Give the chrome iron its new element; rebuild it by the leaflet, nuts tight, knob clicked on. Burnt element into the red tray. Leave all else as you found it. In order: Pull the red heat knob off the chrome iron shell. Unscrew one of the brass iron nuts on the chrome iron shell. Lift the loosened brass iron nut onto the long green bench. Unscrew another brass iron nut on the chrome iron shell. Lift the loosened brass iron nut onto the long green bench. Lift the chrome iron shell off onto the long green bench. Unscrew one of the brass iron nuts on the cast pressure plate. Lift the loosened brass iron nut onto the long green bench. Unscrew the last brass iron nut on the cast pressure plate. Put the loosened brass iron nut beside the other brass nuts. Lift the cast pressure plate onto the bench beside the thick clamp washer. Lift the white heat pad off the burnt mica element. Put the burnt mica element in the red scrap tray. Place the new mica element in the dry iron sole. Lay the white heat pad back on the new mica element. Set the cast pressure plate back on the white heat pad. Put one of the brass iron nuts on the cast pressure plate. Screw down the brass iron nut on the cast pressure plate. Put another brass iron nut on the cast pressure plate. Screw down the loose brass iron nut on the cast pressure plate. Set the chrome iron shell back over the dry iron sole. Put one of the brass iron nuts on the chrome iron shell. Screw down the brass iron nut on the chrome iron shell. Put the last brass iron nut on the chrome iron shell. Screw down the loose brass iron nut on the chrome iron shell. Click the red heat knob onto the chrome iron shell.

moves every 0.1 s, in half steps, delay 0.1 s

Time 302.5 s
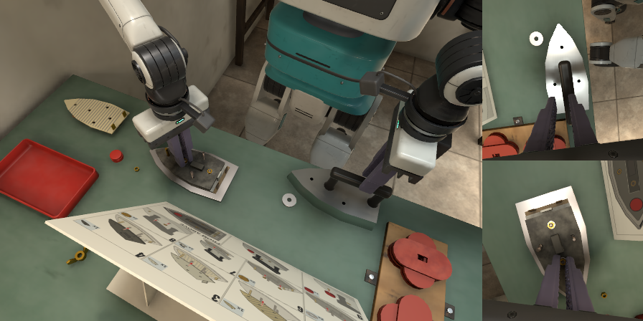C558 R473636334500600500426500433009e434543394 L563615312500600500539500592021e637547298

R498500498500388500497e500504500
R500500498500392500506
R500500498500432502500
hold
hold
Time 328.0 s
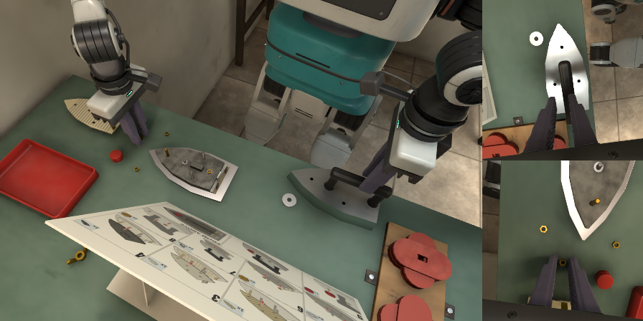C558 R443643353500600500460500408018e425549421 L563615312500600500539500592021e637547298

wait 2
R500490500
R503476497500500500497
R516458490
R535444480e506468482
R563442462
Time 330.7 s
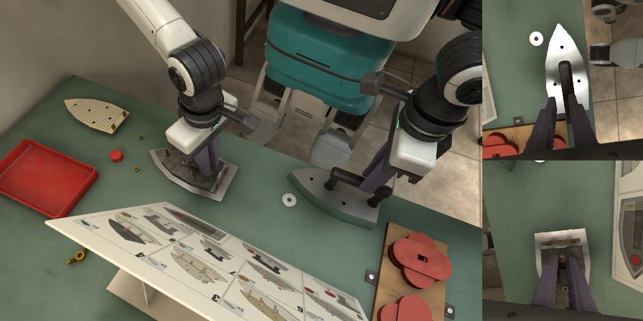C558 R487632327500600500438500422015e442541383 L563615312500600500539500592021e637547298

R500504500500522500500
R500510500500516500500
R500520500500510500500
R500526498500504500485
R500518500
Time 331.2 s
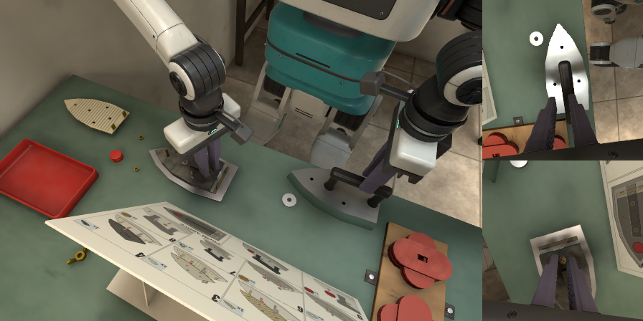C558 R487634327500600500425500434015e442542382 L563615312500600500539500592021e637547298

hold
hold
hold
hold
R500500500500490500500
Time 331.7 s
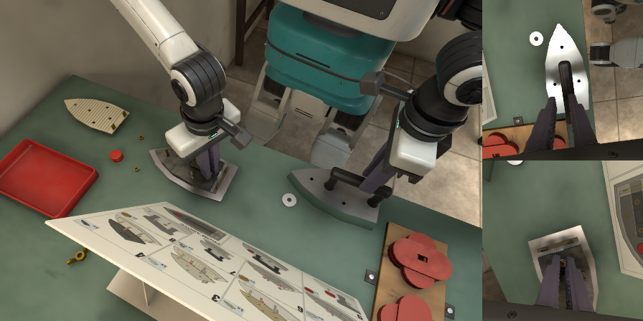C558 R487637327500600500425500434009e442543382 L563615312500600500539500592021e637547298

R500500500498450500500e498500502
R500500500498406500500
R500500500500388500500
R500500500500392500510
R500500500500432500506e500500500
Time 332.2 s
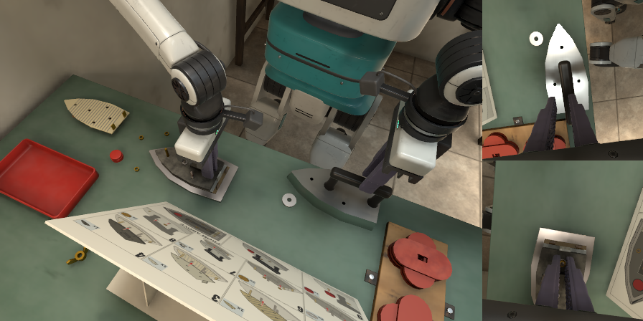C558 R487637327500600500474500403009e442545382 L563615312500600500539500592021e637547298

R500500500500476500500
hold
R500500500500510500500
R500500500500550500500
R500500500500594500500
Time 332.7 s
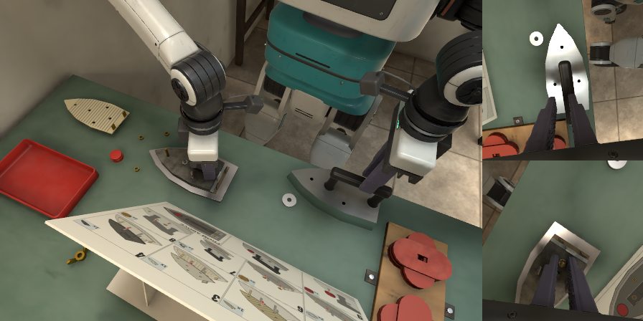C558 R487637327500600500502500400015e441545382 L563615312500600500539500592021e637547298

R500500498500614500500
R500498498500608500485e505488497
R500500500500566500500
R500500500500524500500
hold
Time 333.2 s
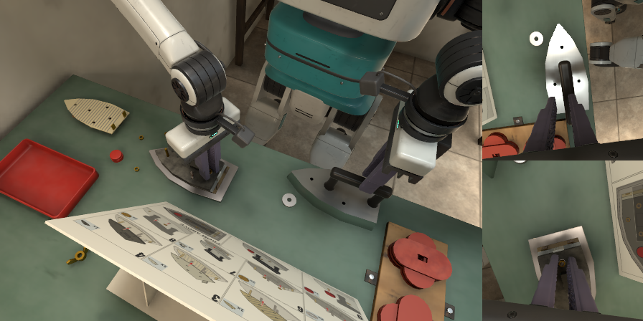C558 R487636327500600500426500433015e442543382 L563615312500600500539500592021e637547298

hold
hold
R500500500500490500500
R500500500500450500500
R500500500500406500500
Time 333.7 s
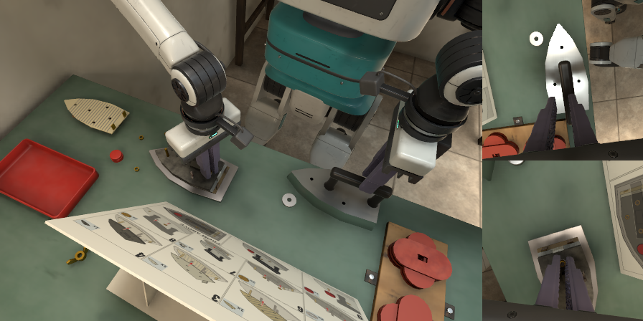C558 R487637327500600500427500432009e442543382 L563615312500600500539500592021e637547298

R500500500500388500500e497506503
R500500500500392500510
R500500500500432500506
hold
hold
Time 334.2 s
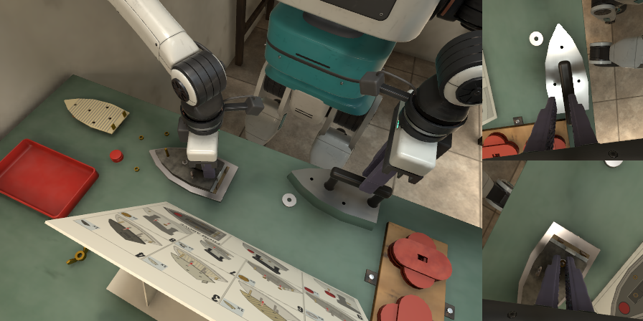C558 R487637327500600500503500400010e442545382 L563615312500600500539500592021e637547298

R500500500500508500500
R500500500500550500500
R500500500500594500500
R500500500500612500500e504484499
R500500498500608500492
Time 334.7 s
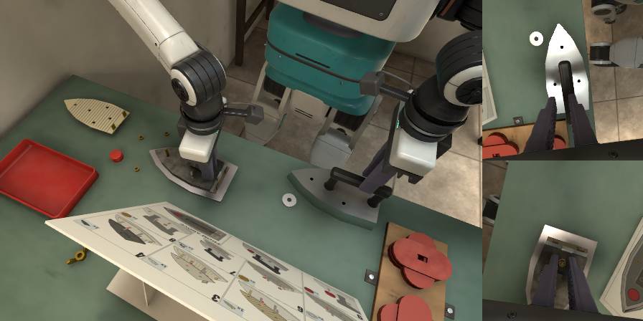C558 R487637327500600500468500405015e442545382 L563615312500600500539500592021e637547298

R500500498500568500500
hold
hold
R500500500500492500496
R500500500500452500500
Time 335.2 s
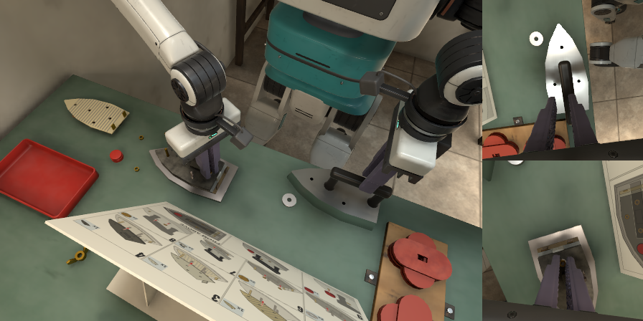C558 R487636327500600500425500434010e442543382 L563615312500600500539500592021e637547298

R500500500500406500500
R500500500500386500500
R500500500500392500510e497504503
R500500500500434500505
R500500500500486500500
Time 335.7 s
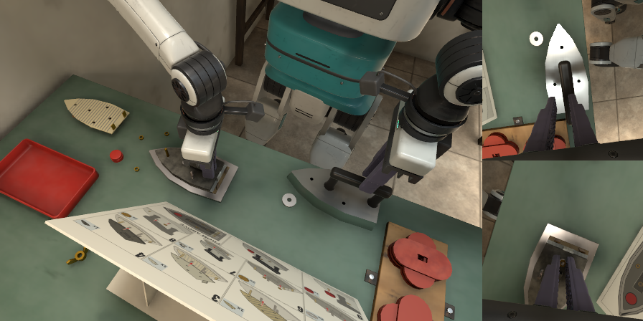C558 R487636327500600500494500400010e442545382 L563615312500600500539500592021e637547298

R500500500500546500500
R500500500500594498500
R500500498500614500500
R500500498500608500492e504486499
R500500500500566500500
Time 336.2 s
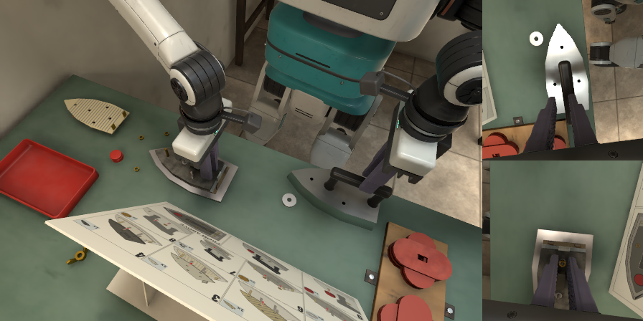C558 R487636327500600500448500415015e442544382 L563615312500600500539500592021e637547298

R500500500500524500500
hold
R500500500500490500497
R500500500500450500497
R500500502500406500497
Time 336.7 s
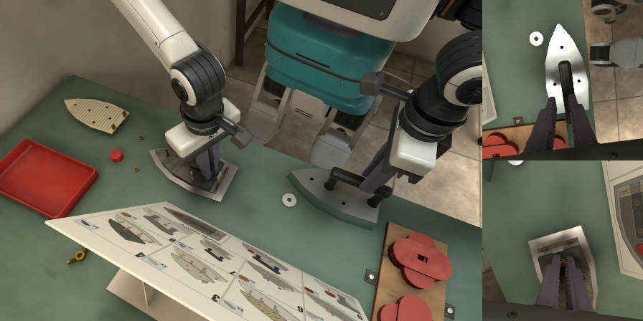C558 R487636327500600500427500432009e442543382 L563615312500600500539500592021e637547298

R500500502500386500497
R500500502500392500506e497504503
R500500500500434500500
R500500500500478500500
hold
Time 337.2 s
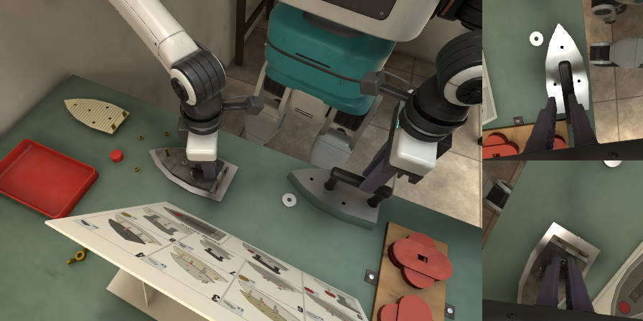C558 R487636327500600500502500400009e441545382 L563615312500600500539500592021e637547298

hold
hold
hold
hold
R500500500500548500500
R500500498500598500500
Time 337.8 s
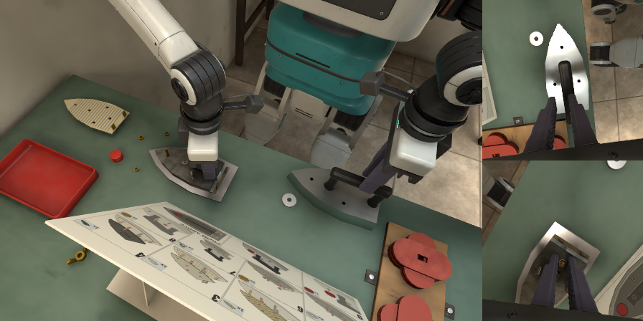C558 R487636327500600500499500400015e441545382 L563615312500600500539500592021e637547298

R500500498500616500500
R498500498500608500492e507484496
R498500500500568500500
R500500500
hold
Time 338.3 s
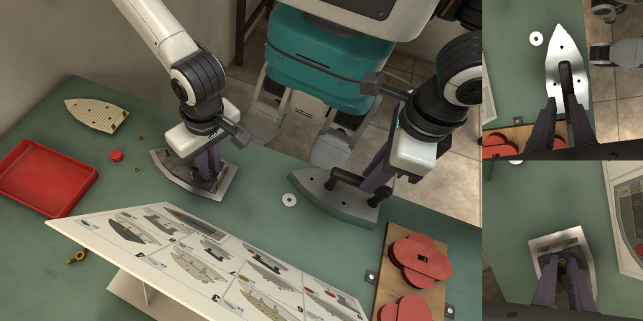C558 R487636327500600500425500434015e442542382 L563615312500600500539500592021e637547298

hold
hold
R500500500500492500497
R500500500500452500497
R500500500500406500497
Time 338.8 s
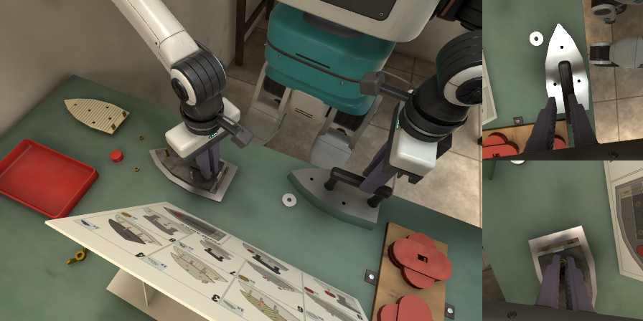C558 R487636327500600500430500429009e442542382 L563615312500600500539500592021e637547298

R500500500500386500497
R500500500500392500506
R500500500500434500500
R500500500500486500500
R500500500500546500500e502490500
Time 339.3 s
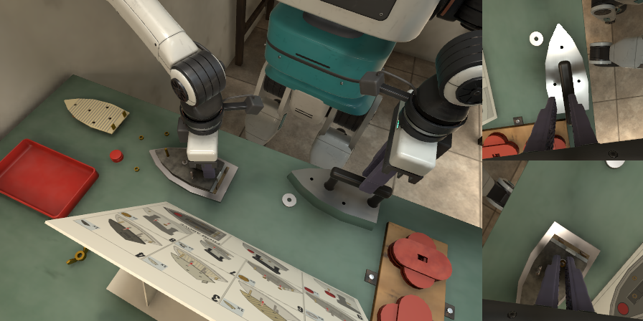C558 R487636327500600500502500400014e441545382 L563615312500600500539500592021e637547298

R500500500500592500500
R500500498500612500500
R500500498500608500492
R500500500500568500500
R500500500500524500500
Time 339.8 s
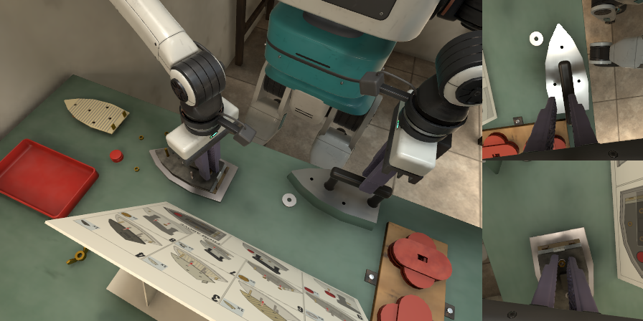C558 R487636327500600500428500431015e442544382 L563615312500600500539500592021e637547298

hold
R500500500500492500500
R500500500500450500497e502496500
R500500500500406500497
R500500502500386500497
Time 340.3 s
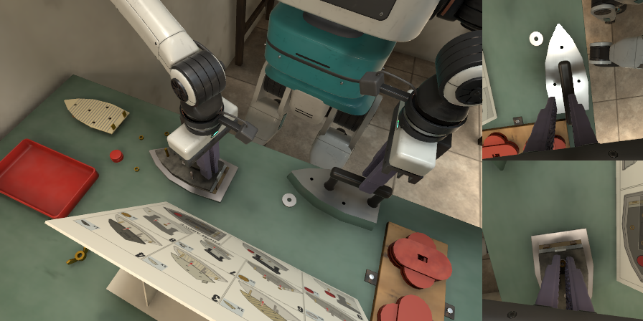C558 R487636327500600500444500417009e442543382 L563615312500600500539500592021e637547298

R500500502500392500506
R500502500500434500500
R500502500500486500500
R500500500500546500500
R500500500500592500500e505488497
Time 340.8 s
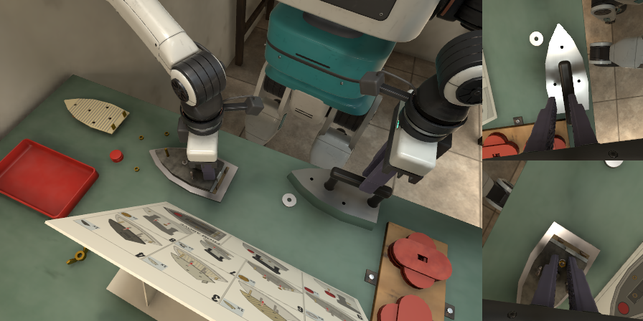C558 R487637327500600500496500400015e441545382 L563615312500600500539500592021e637547298

R500500498500612500500
R500498498500608500492
R500500500500568500500
R500500500500524500500
hold
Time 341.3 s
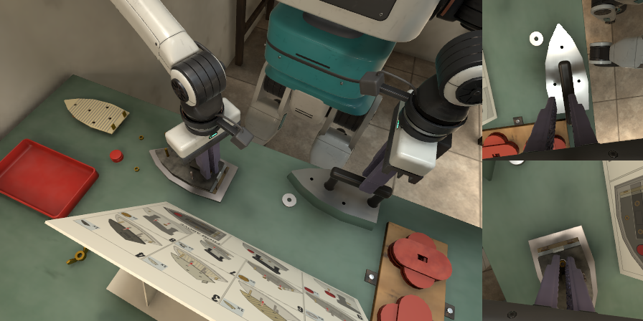C558 R487636327500600500425500434010e442543382 L563615312500600500539500592021e637547298

R500500500500492500500
R500500500500450500496
R500500500500406500500e498504500
R500500502500386500500
R500500502500392500510
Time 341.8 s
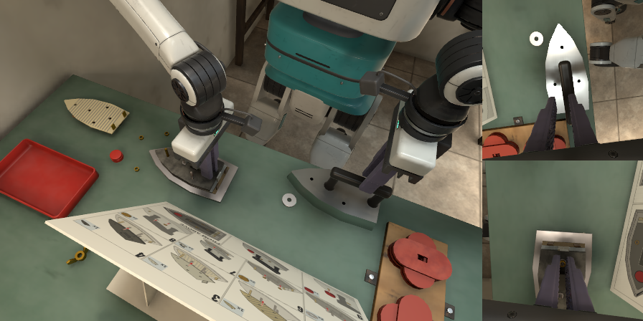C558 R487636327500600500463500407010e442544382 L563615312500600500539500592021e637547298

R500500500500434500506
R500500500500486500500
R500500500500546500500
R500500500500592500500e505488497
R500500498500612500500
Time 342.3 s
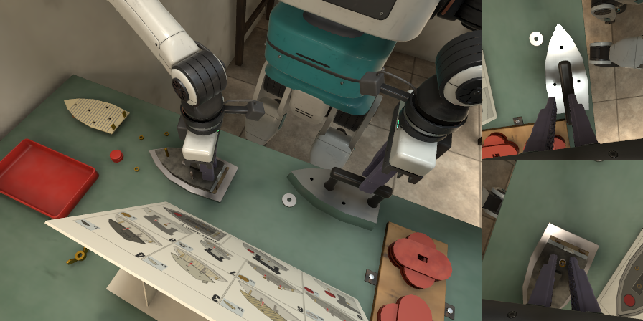C558 R487636327500600500478500402016e441545382 L563615312500600500539500592021e637547298

R500500498500608500492
R500500500500568500500
R500500500500524500500
hold
R500500500500492500500
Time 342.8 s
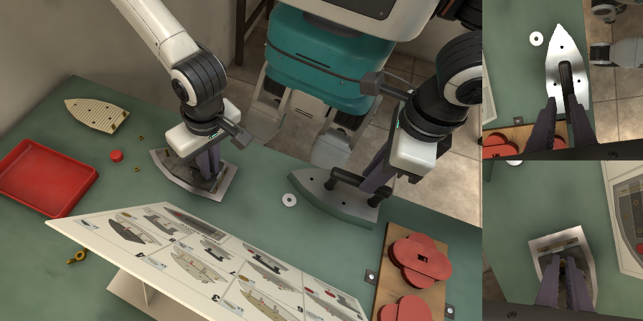C558 R487636327500600500425500434011e442543381 L563615312500600500539500592021e637547298

R500500500500450500490
R500500502500406500500e497506503
R500500502500386500500
R500500502500392500510
R500500502500434500505
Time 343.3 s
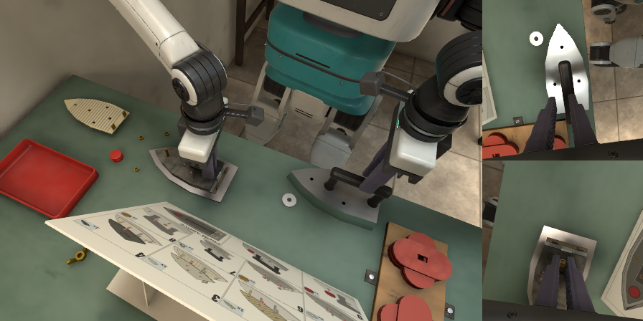C558 R487636327500600500484500401010e442544382 L563615312500600500539500592021e637547298

R500502500500486500500
R500502500500546500500e505488497
R500500500500594500500
R500498498500612500500
R500500498500608500487
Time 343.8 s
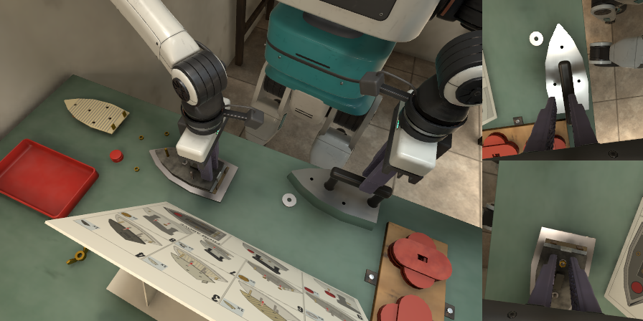C558 R487636327500600500457500410020e442544382 L563615312500600500539500592021e637547298

R500500498500568500500
R500500500500524500500
hold
R500500500500492500496
R500500500500450500500
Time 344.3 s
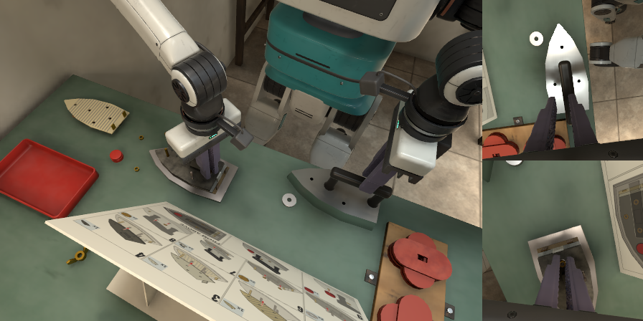C558 R487636327500600500425500434010e442543381 L563615312500600500539500592021e637547298

R502500502500406500500
R500500502500386500504e497504503
R500500502500392500510
R500500500500434500506
hold
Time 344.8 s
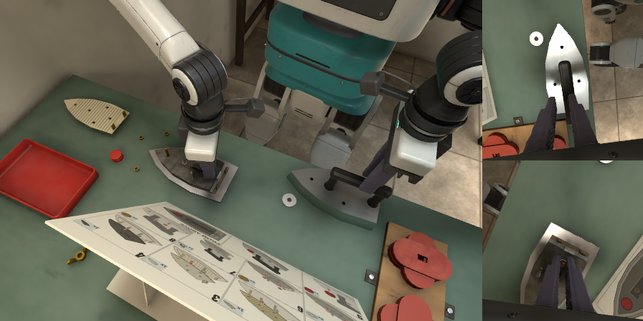C558 R487636327500600500500500400009e442545382 L563615312500600500539500592021e637547298

hold
hold
hold
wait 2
R500500500500548500500
R500500500500596500500
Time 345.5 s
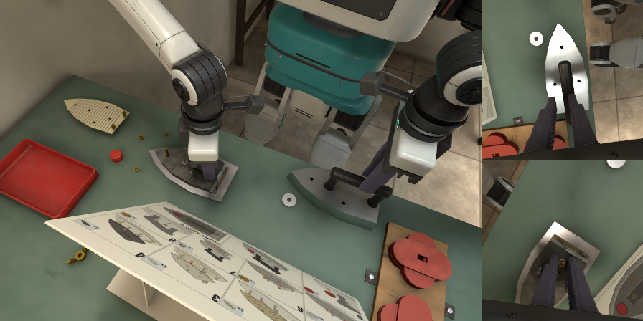C558 R487636327500600500503500400015e442545382 L563615312500600500539500592021e637547298

R500500498500614498500e504488499
R500500498500608498492
R500498500500568500500
R500500500500524500500
hold
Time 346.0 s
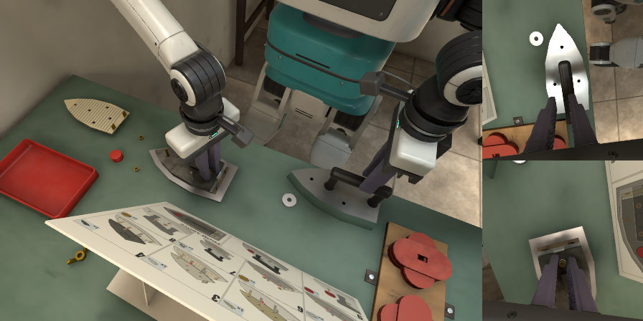C558 R487636327500600500426500433015e442543382 L563615312500600500539500592021e637547298

hold
hold
R500500500500492500500
R500500500500450500497
R500500500500406500497
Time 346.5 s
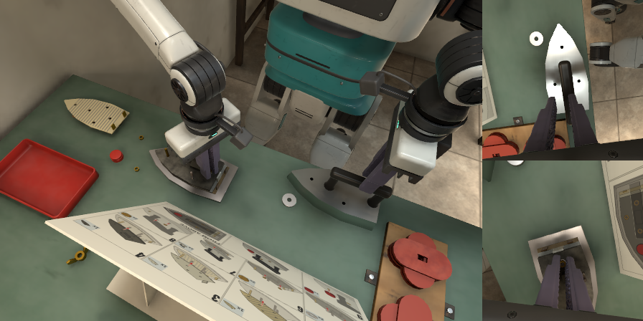C558 R487636327500600500426500433009e442543382 L563615312500600500539500592021e637547298

R500500502500388500497e498506500
R500500502500392500506
R500500500500432500500
R500500500500486500500
R500500500500546500500
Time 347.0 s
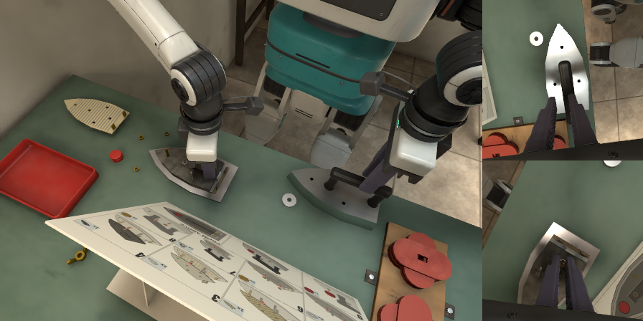C558 R487636327500600500502500400009e441545382 L563615312500600500539500592021e637547298

R500500498500592500500
R500500498500612500500e505486497
R500500498500608500497
R500500500500568500492
R500500500500524500500
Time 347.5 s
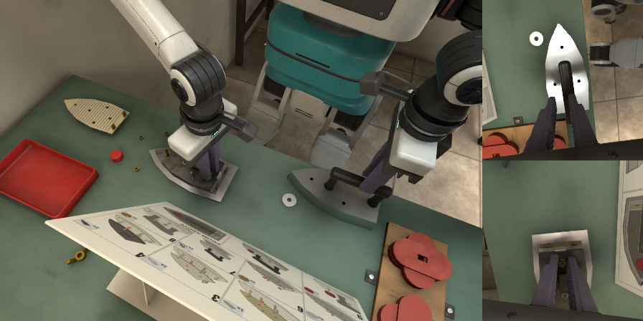C558 R487636327500600500432500426015e442543382 L563615312500600500539500592021e637547298

R500500500500504500500
hold
hold
R500500500500492500496
R500500500500450500500
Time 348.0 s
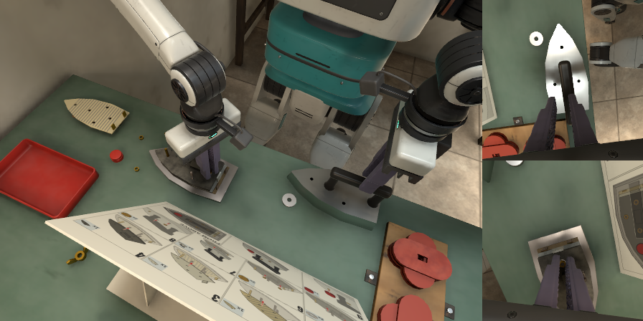C558 R487636327500600500425500434010e442543382 L563615312500600500539500592021e637547298

R500500500500406500500
R500500502500388500500
R500500502500392500510e497506503
R500500500500432500505
R500500500500486500500
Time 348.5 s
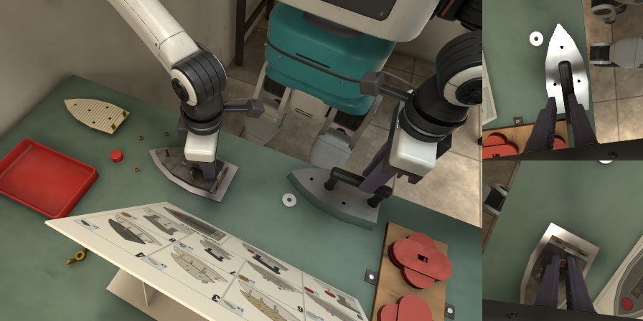C558 R487636327500600500500500400010e441545382 L563615312500600500539500592021e637547298

R500500500500546500500
R500500500500594500500
R500500498500614500500e505486497
R500500498500608500492
R500498498500566500500
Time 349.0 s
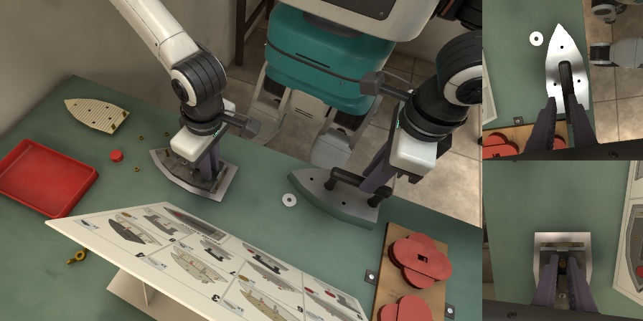C558 R487636327500600500439500421009e442544382 L563615312500600500539500592021e637547298

R500500500500524500500
hold
R500500500500490500497
R500500500500450500500
R500500502500406500497
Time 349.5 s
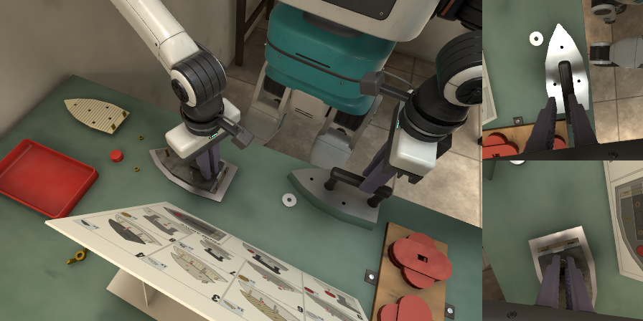C558 R487636327500600500430500429009e442543381 L563615312500600500539500592021e637547298

R500500502500386500497e497506503
R500500502500392500506
R500500500500434500500
R500500500500486500500
R500500500500546500500
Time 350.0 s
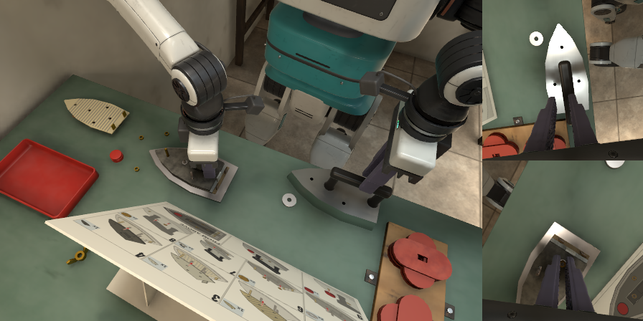C558 R487636327500600500502500400009e442545382 L563615312500600500539500592021e637547298

R500500498500592500500
R500500498500612500500e505488497
R500500498500608500492
R500498500500568500500
R500500502500524500500
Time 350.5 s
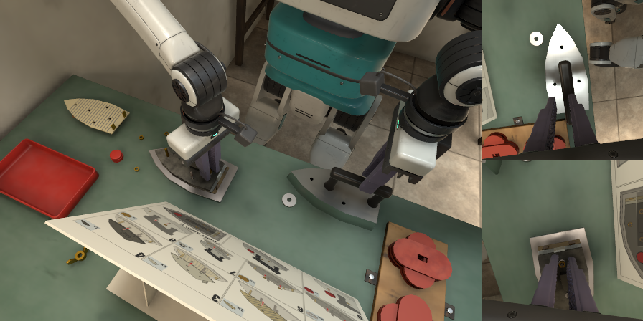C558 R487636327500600500428500431015e442543381 L563615312500600500539500592021e637547298

R500500500
R500500500500492500500
R500500500500450500496
R500500502500406500500
R500500502500386500504e497506503
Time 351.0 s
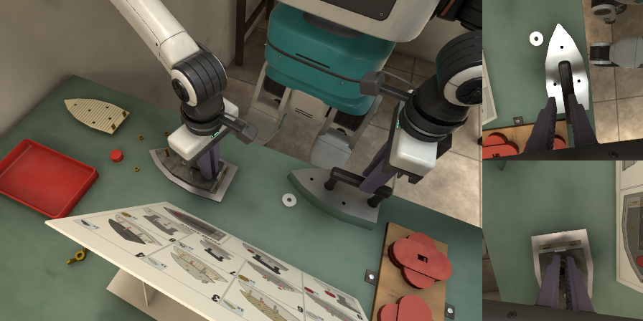C558 R487636327500600500444500417009e442544381 L563615312500600500539500592021e637547298

R500500502500392500510
R500500500500434500506
R500500500500486500500
R500500500502546500500
R500500500502594500500e503492497
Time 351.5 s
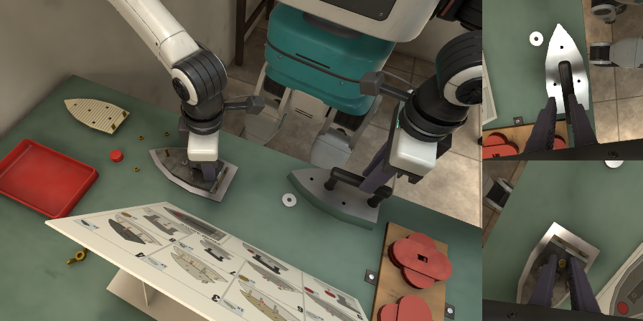C558 R487636327500600500496500400015e441545382 L563615312500600500539500592021e637547298

R500500498500614500500
R500500498498608500492
R500500498500566500500
R500500500500524500500e502494500
R500500500500504500500
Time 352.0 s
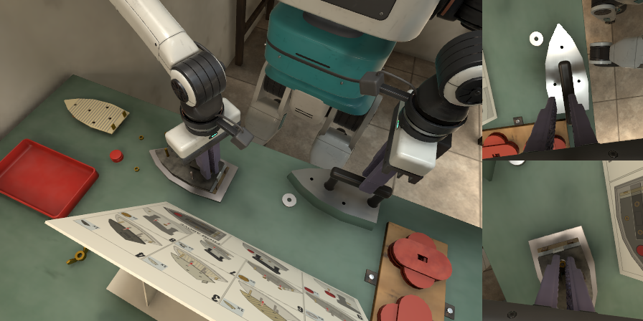C558 R487636327500600500425500434010e442544382 L563615312500600500539500592021e637547298

R500500500500490500496
R500500500500450500500
R500500502500406500500
R500500502500386500500e497506503
R500500502500392500510
